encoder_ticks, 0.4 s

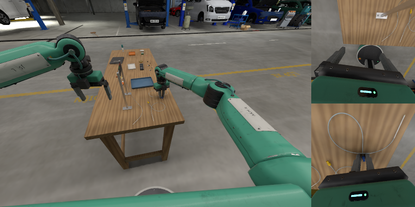R joints 83 9 -88 47 -95 90 -168, 759 -89 14, -7 -3 -100, 43 -90 0, 16. L joints 106 52 -89 112 -76 99 -119, 519 245 224, 0 0 -100, 0 -100 0, 110. Torso joints 591. Camera 139 -4 536, 72 -4 -69, -6 -100 0
2991,2153,1049,2584,967,3073,141,16,3251,2643,1040,3325,1185,3175,697,110,591

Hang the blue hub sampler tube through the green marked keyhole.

2992,2120,1053,2516,969,3071,187,16,3251,2643,1040,3325,1185,3175,697,110,591
